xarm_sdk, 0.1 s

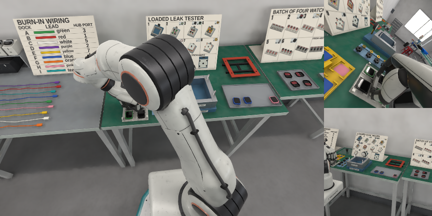R 506 235 30, 0 -1 -100, -2 -100 1, 34, tips 21 28 177, 22 105 178, 9 62 106, -14 57 94, -31 55 85. Base. Head -6 54. Camera 14 150 673, 59 -6 -81, -10 -99 0
arm.set_servo_cartesian([505.7, 235.2, 29.5, 179.4, 0.2, -1.2])
arm.set_gripper_position(211)
arm.move_thumb(21.1, 27.9, 176.7)
arm.move_index(21.7, 104.5, 178.1)
arm.move_middle(8.8, 61.6, 105.7)
arm.move_ring(-14.4, 57.2, 93.8)
arm.move_little(-30.6, 55.1, 84.6)
base.move(0.0, 0.0, 0.0)
head.move(-6.0, 53.9)

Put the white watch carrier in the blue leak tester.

arm.set_servo_cartesian([505.0, 235.1, 27.6, 179.4, 0.8, -1.2])
arm.set_gripper_position(213)
arm.move_thumb(21.3, 27.9, 176.4)
arm.move_index(21.8, 104.4, 178.0)
arm.move_middle(8.6, 61.8, 105.3)
arm.move_ring(-14.5, 57.4, 94.4)
arm.move_little(-30.3, 55.0, 84.6)
head.move(-6.1, 53.9)
